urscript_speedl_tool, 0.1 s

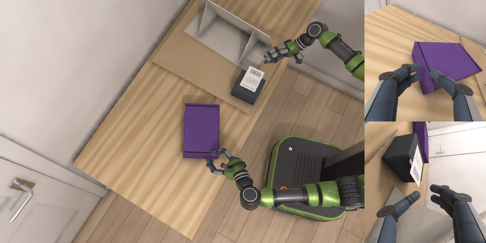R 388 1225 735, -92 17 -36, -16 -98 -6, 20, tips 0 -19 145, 12 18 147, -12 18 147. L 120 1241 279, -67 55 49, 43 -26 87, 18, tips 0 18 145, 12 -17 146, -12 -16 146. Base. Camera 2144, 0 94 33, 100 0 0

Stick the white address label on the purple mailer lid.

speedl(in_tool([0.000, -0.047, 0.062, 0.00, 0.00, 0.00]), a=5) # right
rq_move(215) # right
set_thumb([0.000, 0.000, 0.000]) # right
set_index([0.000, 0.000, 0.000]) # right
set_middle([0.000, 0.000, 0.000]) # right
speedl(in_tool([0.000, 0.000, 0.000, 0.00, 0.00, 0.00]), a=5) # left
rq_move(219) # left
set_thumb([0.000, 0.000, 0.000]) # left
set_index([0.000, 0.000, 0.000]) # left
set_middle([0.000, 0.000, 0.000]) # left
set_base([0.000, 0.000, 0.00])
